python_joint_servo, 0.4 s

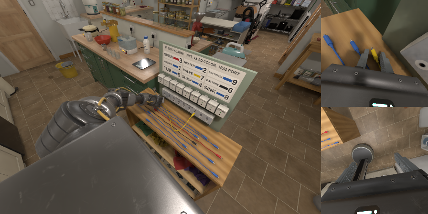R joints -20 134 30 127 -64 33 155, 391 -383 442, 0 0 -100, 0 -100 0, 110. L joints 37 50 -64 58 -7 -44 -73, 600 649 15, 51 57 -64, 75 -66 0, 33. Torso joints 869. Base. Head 48 47. Camera 103 59 744, 46 51 -73, 74 -67 0
right.servo_j([-0.354, 2.344, 0.531, 2.222, -1.121, 0.577, 2.705])
right.gripper.move(0.110)
left.servo_j([0.639, 0.867, -1.122, 1.010, -0.123, -0.760, -1.276])
left.gripper.move(0.033)
torso.move(0.869)
base.move(0.000, 0.000, 0.000)
head.move(0.838, 0.821)

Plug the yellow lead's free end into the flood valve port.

right.servo_j([-0.356, 2.345, 0.531, 2.220, -1.120, 0.578, 2.704])
left.servo_j([0.639, 0.864, -1.122, 1.005, -0.122, -0.758, -1.276])
left.gripper.move(0.001)
head.move(0.835, 0.821)
